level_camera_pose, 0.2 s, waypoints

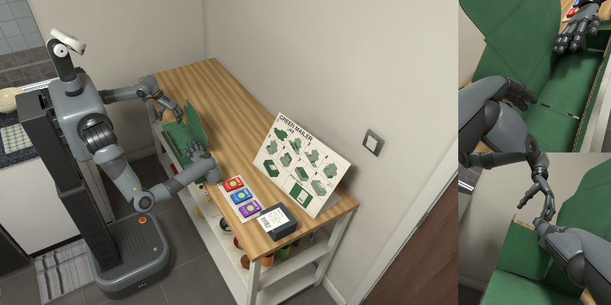R -184 1248 1173, -37 81 45, -21 -54 81, 28, tips 60 102 74, 33 140 100, 6 153 102, -22 143 98. L -320 1155 1395, -5 99 -10, -99 -4 15, 88, tips 17 6 124, 28 -99 125, 6 -99 124, -17 -99 121. Base. Camera 2113, 0 71 70, 100 0 0
R454812543463581545479446581028t500500500i500500500m500500500r500500500 L420789599495599490401496515088t500500500i500500500m500500500r500500500 B500500500

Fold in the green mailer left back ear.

R453817543463582544478447582030t503498501i500503496m500500501r500499502 L418789606502599490404505528090m500498500r500498500 B499500500
